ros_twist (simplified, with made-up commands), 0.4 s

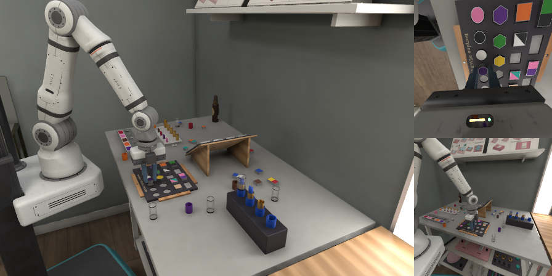R 256 -296 33, 0 0 -100, 95 -31 0, 21. Base. Camera -196 -1058 567, 63 66 -40, 72 -69 1

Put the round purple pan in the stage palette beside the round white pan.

twist: {linear: {x: -0.001, y: -0.002, z: -0.021}, angular: {x: 0.00, y: 0.00, z: 0.00}}
gripper: {position: 0.018}
cmd_vel: {linear: {x: 0.000, y: 0.000}, angular: {z: 0.000}}
